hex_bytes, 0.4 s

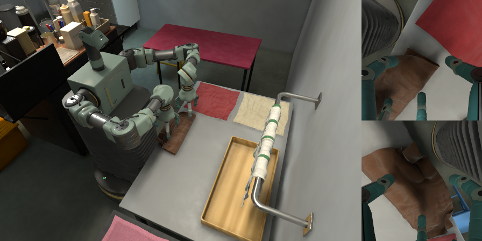R -110 928 816, 0 100 0, -13 0 99, 104, tips 0 -60 147, 52 30 147, -52 30 147. L 1 921 948, 0 100 1, 77 0 64, 90, tips 0 54 147, 46 -27 147, -46 -27 147. Base. Camera 1769, -3 73 68, 100 4 0

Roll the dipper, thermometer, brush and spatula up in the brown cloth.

79665F7C67FF80280E2898007C08018398238017B982A80178E7918158047FF85F3138008707F58637C97F679D7C97F6800800800
